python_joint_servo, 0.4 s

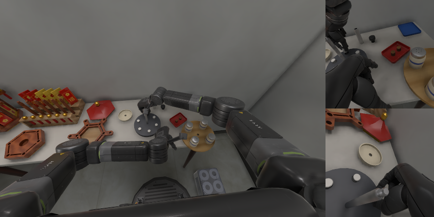R joints 66 12 -87 67 67 -41 3, 534 60 49, 0 0 -100, 58 82 0, 6, tips 16 31 124, 16 59 125, 7 45 62, -10 43 56, -22 42 51. L joints 46 16 -91 115 2 -86 115, 341 -81 65, 8 -42 -91, -98 -18 0, 72, tips 15 12 123, 15 -106 124, 6 -44 75, -10 -40 66, -22 -39 60. Torso joints 347. Base. Head -6 50. Camera 74 -8 653, 63 -6 -78, -10 -99 0
right.servo_j([1.150, 0.207, -1.526, 1.171, 1.163, -0.719, 0.053])
right.gripper.move(0.006)
right.move_thumb(0.016, 0.031, 0.124)
right.move_index(0.016, 0.059, 0.125)
right.move_middle(0.007, 0.045, 0.062)
right.move_ring(-0.010, 0.043, 0.056)
right.move_little(-0.022, 0.042, 0.051)
left.servo_j([0.801, 0.284, -1.589, 2.002, 0.043, -1.493, 2.015])
left.gripper.move(0.072)
left.move_thumb(0.015, 0.012, 0.123)
left.move_index(0.015, -0.106, 0.124)
left.move_middle(0.006, -0.044, 0.075)
left.move_ring(-0.010, -0.040, 0.066)
left.move_little(-0.022, -0.039, 0.060)
torso.move(0.347)
base.move(0.000, 0.000, 0.000)
head.move(-0.100, 0.876)

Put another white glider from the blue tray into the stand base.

right.servo_j([1.143, 0.204, -1.527, 1.161, 1.162, -0.713, 0.048])
right.gripper.move(0.000)
right.move_thumb(0.017, 0.042, 0.121)
right.move_index(0.017, 0.049, 0.122)
left.servo_j([0.801, 0.288, -1.589, 2.005, 0.043, -1.493, 2.014])
left.move_index(0.015, -0.105, 0.124)
left.move_little(-0.021, -0.039, 0.060)
head.move(-0.099, 0.874)
